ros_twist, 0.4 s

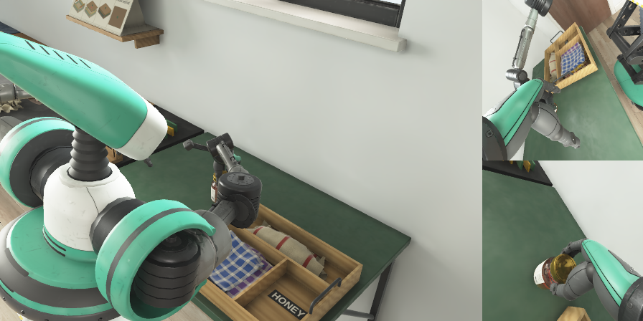R 589 217 78, 1 0 -100, 84 55 1, 54, tips 16 12 124, 24 82 125, 6 82 125, -10 43 56, -22 42 51. L 331 318 223, 13 4 -99, -26 96 0, 71, tips 15 12 123, 15 -104 124, 6 -44 74, -10 -40 66, -21 -39 60. Base. Camera -246 -644 888, 62 58 -52, 70 -71 5

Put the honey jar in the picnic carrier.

right_twist: {linear: {x: 0.000, y: -0.001, z: 0.007}, angular: {x: 0.00, y: 0.00, z: 0.00}}
right_gripper: {position: 0.039}
right_thumb: {thumb_x: -0.003, thumb_y: -0.001, thumb_z: -0.002}
right_index: {index_x: 0.000, index_y: 0.000, index_z: 0.000}
right_middle: {middle_x: 0.000, middle_y: 0.000, middle_z: 0.000}
right_ring: {ring_x: 0.000, ring_y: 0.000, ring_z: 0.000}
right_little: {little_x: 0.000, little_y: 0.000, little_z: 0.000}
left_twist: {linear: {x: 0.000, y: 0.001, z: 0.000}, angular: {x: 0.00, y: 0.00, z: 0.00}}
left_gripper: {position: 0.071}
left_thumb: {thumb_x: 0.000, thumb_y: 0.000, thumb_z: 0.000}
left_index: {index_x: 0.000, index_y: 0.000, index_z: 0.000}
left_middle: {middle_x: 0.000, middle_y: 0.000, middle_z: 0.000}
left_ring: {ring_x: 0.000, ring_y: 0.000, ring_z: 0.000}
left_little: {little_x: 0.000, little_y: 0.000, little_z: 0.000}
cmd_vel: {linear: {x: 0.000, y: 0.000}, angular: {z: 0.000}}
